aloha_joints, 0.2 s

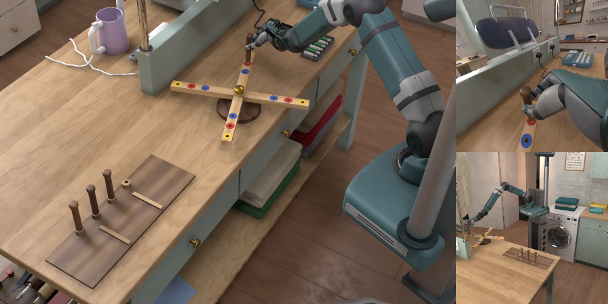R joints 11 53 87 -19 62, 799 -111 146, 62 41 -66, 56 -83 1, 4, tips 16 33 124, 16 60 125, 7 45 63. Torso joints 766. Camera -441 1053 1358, 53 -46 -71, -65 -76 1
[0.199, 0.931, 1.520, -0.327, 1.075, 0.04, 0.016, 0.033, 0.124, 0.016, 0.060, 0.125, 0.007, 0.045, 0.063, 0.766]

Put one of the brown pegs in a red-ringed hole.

[0.198, 0.944, 1.516, -0.336, 1.075, 0.00, 0.017, 0.052, 0.117, 0.019, 0.041, 0.118, 0.007, 0.045, 0.063, 0.766]
